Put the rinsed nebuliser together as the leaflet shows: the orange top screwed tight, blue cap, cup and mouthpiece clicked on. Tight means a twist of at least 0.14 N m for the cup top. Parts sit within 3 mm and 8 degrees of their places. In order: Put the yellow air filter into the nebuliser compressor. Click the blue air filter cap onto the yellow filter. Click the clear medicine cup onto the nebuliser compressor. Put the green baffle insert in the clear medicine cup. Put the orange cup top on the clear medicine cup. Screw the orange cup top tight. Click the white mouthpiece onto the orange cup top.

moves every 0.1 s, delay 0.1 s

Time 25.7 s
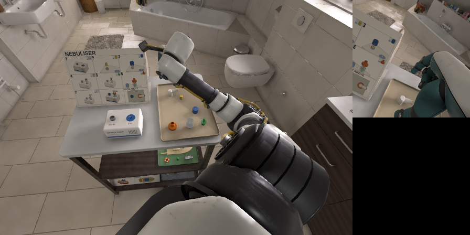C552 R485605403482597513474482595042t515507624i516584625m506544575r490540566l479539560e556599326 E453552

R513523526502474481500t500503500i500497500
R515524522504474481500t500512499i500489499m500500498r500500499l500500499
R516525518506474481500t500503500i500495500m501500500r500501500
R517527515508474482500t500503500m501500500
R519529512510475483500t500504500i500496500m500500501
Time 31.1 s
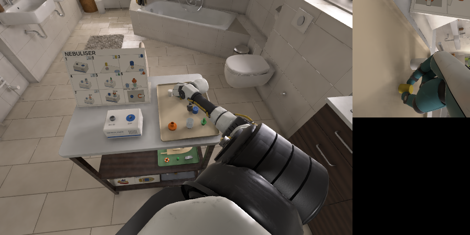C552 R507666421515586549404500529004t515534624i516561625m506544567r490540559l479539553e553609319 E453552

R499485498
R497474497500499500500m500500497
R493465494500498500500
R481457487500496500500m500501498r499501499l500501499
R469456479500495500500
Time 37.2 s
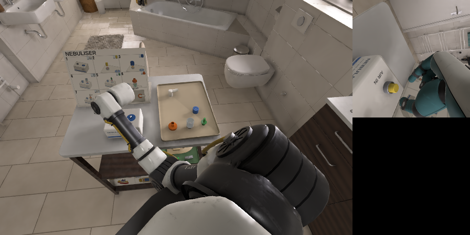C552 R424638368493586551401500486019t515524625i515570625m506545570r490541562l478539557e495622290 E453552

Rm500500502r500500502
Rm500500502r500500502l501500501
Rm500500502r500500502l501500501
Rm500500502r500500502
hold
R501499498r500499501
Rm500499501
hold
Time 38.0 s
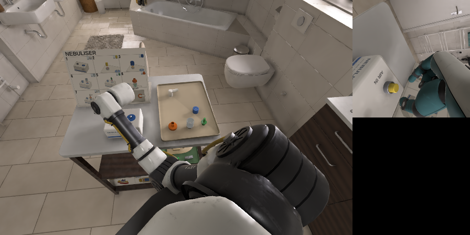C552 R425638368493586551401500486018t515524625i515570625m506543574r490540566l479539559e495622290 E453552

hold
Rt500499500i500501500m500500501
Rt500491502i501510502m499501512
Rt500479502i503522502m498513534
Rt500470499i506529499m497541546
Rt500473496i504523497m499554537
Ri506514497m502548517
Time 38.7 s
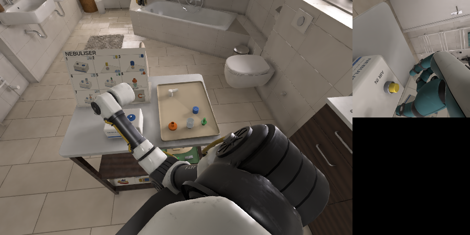C552 R425638368493586551401500486078t515496625i520600626m504578622r490540566l479539559e495622290 E453552

Rm503527503
Rm502512499
hold
Rm500502500
hold
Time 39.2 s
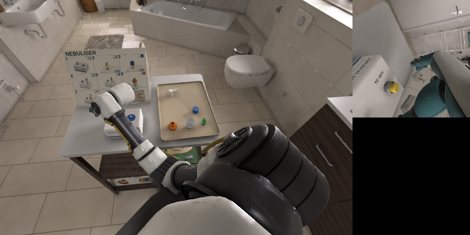C552 R425638368493586551401500486096t515488623i524606624m506606625r490540566l479539559e495622290 E453552

R503494505t500518502i500488501m500487500
R508486517500501500500m500488500
R518483531500504500500t500516501i500488500m500488500
R528486542500507500500t500506500i500490500m500488500
R537491547500510500500t500506500i500490500m500489500
R543494547500512500500t500507500i500498500m500498500
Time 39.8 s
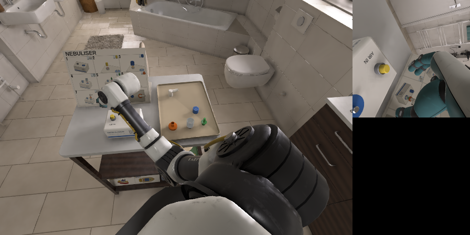C552 R435632384497586551400500495064t515507624i524586626m506586625r490540566l479539559e503619304 E453552

R548497543499513500500t500503500i500497500m500497500
R550498537500514500500t500504500
R554500532500514500500t500499500
R557502527500515500500t500504500
R559504521500515500500t500498500
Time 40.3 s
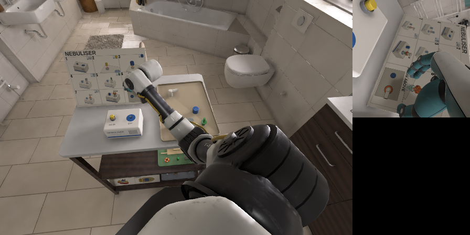C552 R459633402508587550401500516056t515512624i524584626m506584625r490540566l479539559e524616316 E453552

R562506515500515500500
R562507508500515500500
R563508502500515500500
R562510495499514500500
R563512490499514500500
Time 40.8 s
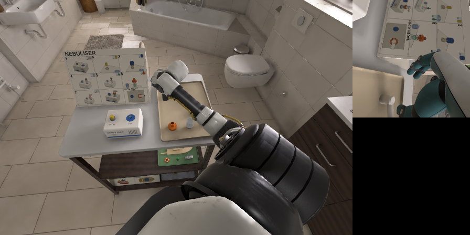C552 R494638407521587544410500544058t515510624i524584626m506583625r490540566l479539559e557608317 E453552

R557513486500512500500
R550514483500510500500
R543515482500508500500
R537519482499507500500
R532522482499505500500
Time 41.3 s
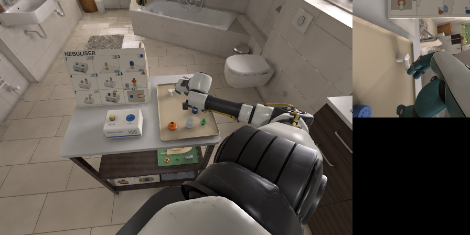C552 R519646400528587540419500558058t515510624i524584626m506583625r490540566l479539559e584583317 E453552

R522522486
R513520490
R505513495
hold
hold
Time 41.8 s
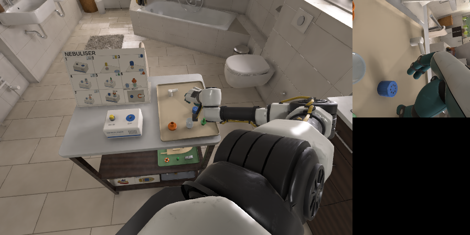C552 R525654395529587539420500560058t515510624i524583626m506583625r490540566l479539559e587582314 E453552

hold
hold
hold
R499499500
hold
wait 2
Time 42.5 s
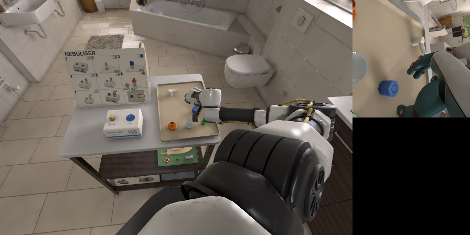C552 R525655396529587539420500560058t515510624i524583626m506583625r490540566l479539559e587583313 E453552

R500511500t500505500i500495500m500495500
R500523500
R500528499500501500500m500495500
R499522499t500504500i500495500m500495500
R499512499t500504500i500495500m500495500
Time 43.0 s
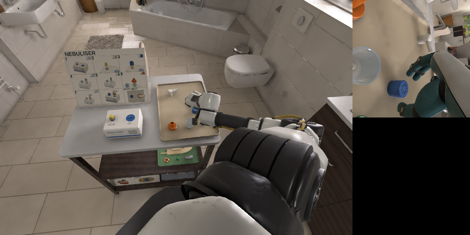C552 R526664396529587539420500561047t515515624i523578626m506577625r490540566l479539559e581598305 E453552

R499504500t500504500i500495500m500495500
R499499500t500504500i500494500m500495500
Rt500504500i500494500m500495500
Rt500504500i500494500m500495500
Rt500505500i500494500m500495500
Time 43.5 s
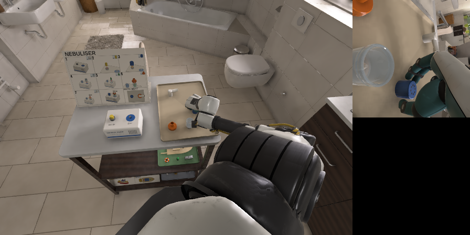C552 R526666396529587539420500561034t515521625i523570626m506570625r490540566l479539559e581600304 E453552

Rt500505500i500494500m500495500
Rt500501500i500494500m500495500
Rt501507499i500496499m500497499
Rt502520495i499492497m500493497r500500498l500500498
Rt503532489i498488495m499489494r500500497
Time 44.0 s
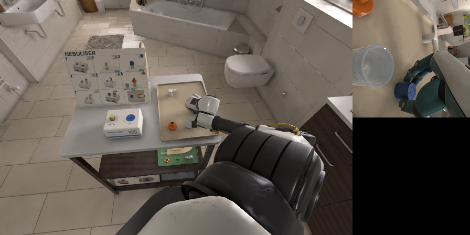C552 R526666396529587539420500561027t515523625i524565626m506566625r490540565l479539559e581600305 E453552

Rt503532489i498485495m499487494l501500497
Rt503532488i497483494m499484493r500500497
Rt503531489r500500497l501501497
hold
R499496500i498482494r500500497l500500498
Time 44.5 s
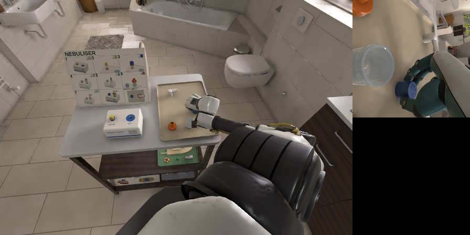C552 R526666396529587539420500561025t515525624i523565625m505566625r490540561l479540555e581600305 E453552

R499490500m500485494l500500498
R497480500500499500500r500501497l500500498
R494470500500498499500
R484462499500496499500l500501498
R471457499500493500500
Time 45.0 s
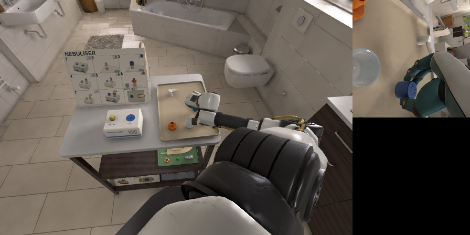C552 R523655396529587540419500558025t515525624i524565625m506566625r490541557l479540552e585588311 E453552

R457458498500490500500r499501499
R449464497499489500500
R444471495499488500500
R441476493500486500500r500501499l500501500
R439480490500485500500
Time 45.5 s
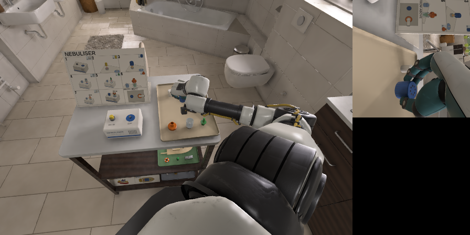C552 R498638394520587544409500541025t515525624i524565625m506566625r490542556l478541551e572600314 E453552

R439483488500484500500
R439486486500484500500
R440489485500485500500
R441490483501485500500
R440491481501485500500
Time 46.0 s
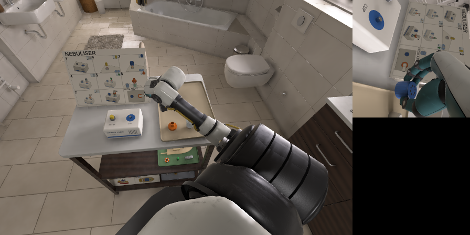C552 R470633388509588547402500518025t515525624i524565625m506566625r490542556l478542551e537619310 E453552

R442494479500486500500
R442495477500487500500
R444498475500488500500
R445500473500489500500
R450504473500491500500
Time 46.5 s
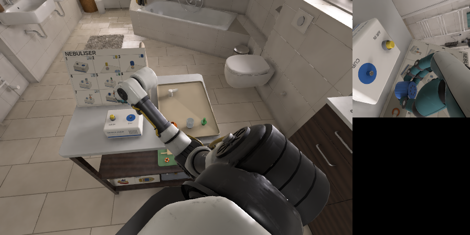C552 R441631377497587548400500494025t515525624i524565625m506566625r490542556l478542551e505622300 E453552

R459508476500494500500
R470511481500497501500
R481513487
R490512492
hold
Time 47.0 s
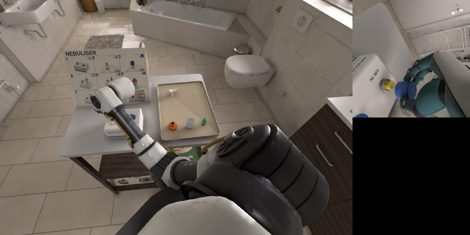C552 R424637368494587548401500487025t515525624i524565625m506566625r490542556l478542551e495621292 E453552

hold
hold
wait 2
R501498498
hold
hold
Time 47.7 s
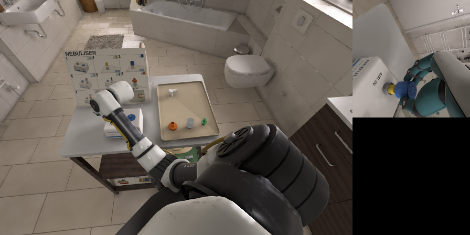C552 R424638368493587548401500487025t515525624i524565625m506566625r490542556l478542551e494621291 E453552

R500498498
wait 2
R500499499499499499500
R500501499496499499500
R500502500495500499500
R500503499
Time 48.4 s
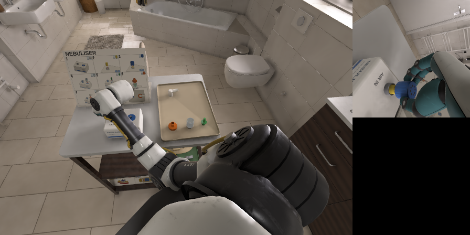C552 R424639368494589544401500486025t515525624i524565625m506566625r490542556l478542551e494620293 E453552

R500503499
R500504498
R500503498
R500504498
R500503499
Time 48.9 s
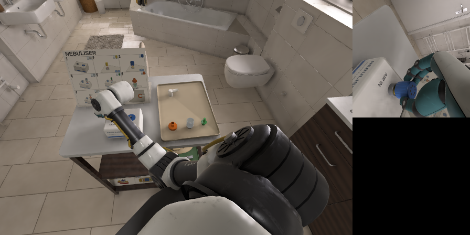C552 R424641368494590544401500486025t515525624i524565625m506566625r490542556l478542551e495620293 E453552

R500504499
R500503499
R500504499
R500504499
R500504498
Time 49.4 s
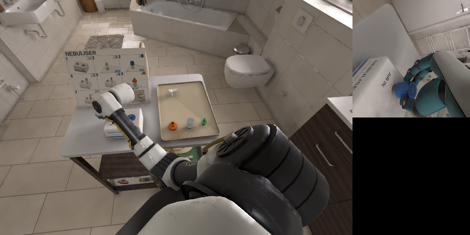C552 R424644368494590543401500486025t515525624i524565625m506566625r490542556l478542551e495621293 E453552

R500503498
R500503498
R501504499
R500505499
R500506499t505532488r500501500
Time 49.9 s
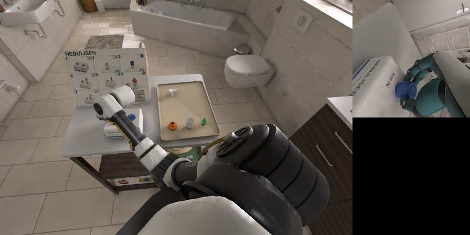C552 R424646368494590544401500486025t514525624i524564625m506565625r490542556l478542551e496621292 E453552

R500507498
R501510499
R500511499
R500513499
R499499499499500499500
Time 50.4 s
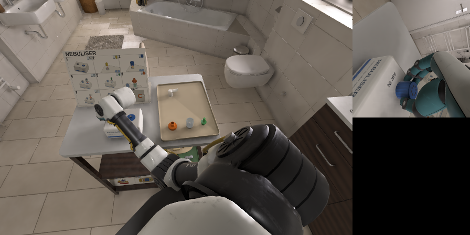C552 R423647369493589545401499487025t514525624i524564625m506565625r490543556l478542551e496622293 E453552

Rt504532489i497484495
R499500500
hold
hold
hold
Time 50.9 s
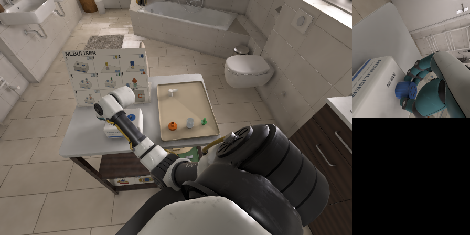C552 R424646368494590544401500486025t514524624i524564625m506565625r490543556l478542551e496621292 E453552

R500498499
R501496499
hold
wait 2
R500497499500500500500t501517496i499491498m500492497
R500498499t500499500i500499500m500499500
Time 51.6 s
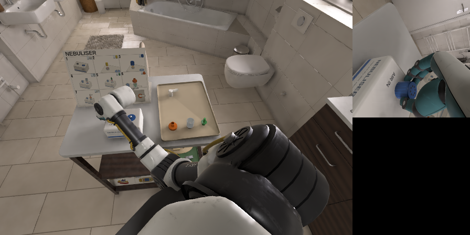C552 R424646368494590543401500486026t515524624i524565626m506565625r490543556l478542551e496621292 E453552

Rt500498500i500502500m500502500
R500497498t500496500i500504500m500504500
Rt500492499i500511499m500510499r500499502l500499501
R500495498t500483499i499522498m500521499r500500504l500500503
R500488498t500487500i500517499m500516500r500499504l500499504
R502480498i500509500l501497504
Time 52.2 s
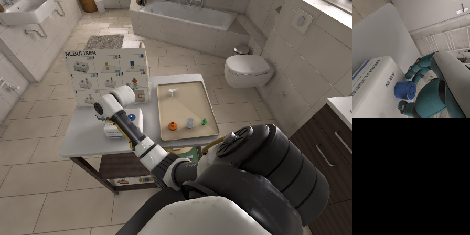C552 R424645368494590543401500486055t515511624i524582625m506582625r490543559l478541553e496621292 E453552

R512476495500502500500t500499500r500497504l501498505
R525478491500504500500r500498504
R542483488500509500500r500499504
R556488486501513500500r500500502l500500501
R563494488501516500500r500500502l500500501
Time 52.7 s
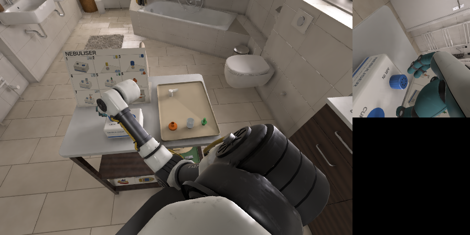C552 R437635364497590544400500495063t515508624i524586625m506586625r490540565l479539559e506626289 E453552

R564497490500518499500
R564500494500520499500
R565501497500522499500
R564503500500522500500
R564505502500521499500
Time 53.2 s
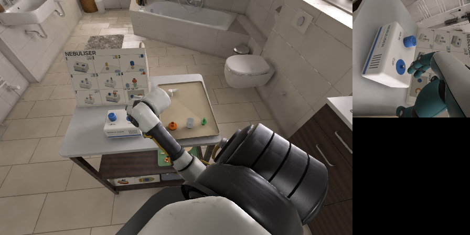C552 R473635362514590542405499532063t515508624i524586625m506586625r490540566l478539560e537629286 E453552

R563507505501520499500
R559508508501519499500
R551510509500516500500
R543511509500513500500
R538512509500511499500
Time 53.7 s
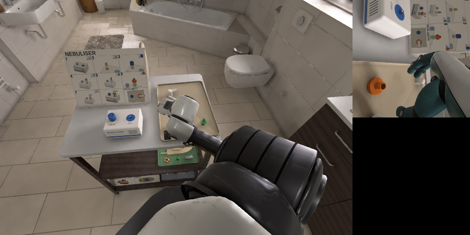C552 R500640365525589537418500557063t515508624i524586625m506586625r490540566l478539560e578608296 E453552

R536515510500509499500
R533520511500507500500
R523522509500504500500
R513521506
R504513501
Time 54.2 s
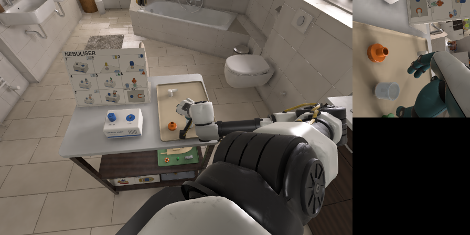C552 R517650369530589534425500567063t515508624i524586625m506586625r490540566l478539560e591585306 E453552

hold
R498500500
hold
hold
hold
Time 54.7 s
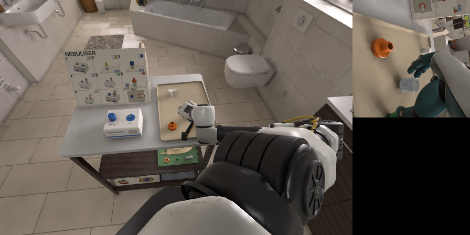C552 R517652370530589534425500567063t515508624i524586625m506586625r490540566l478539560e590588304 E453552

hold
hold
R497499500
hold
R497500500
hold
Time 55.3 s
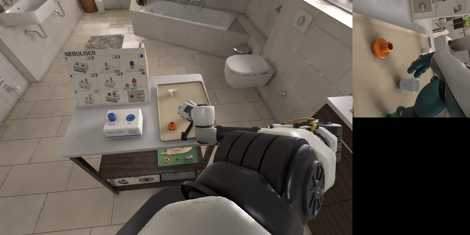C552 R517652370530589534425500567063t515508624i524586625m506586625r490540566l478539560e590590303 E453552

hold
hold
R500495512
R501491525501501499500
R501492535
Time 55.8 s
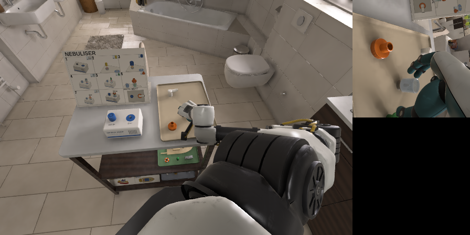C552 R517650375531589534426500567063t515508624i524586625m506586625r490540566l478539560e589586308 E453552

R501498536501501499500
R500504529501500499500
R500508517
R499506507
R499502501501500500500
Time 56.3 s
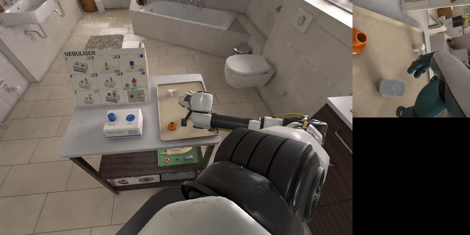C552 R518652387532588535426500567063t515508624i524586625m506586625r490540566l478539560e584594307 E453552

hold
hold
R499499500
hold
R499500500t500506500i500495500m500495500
R499509499
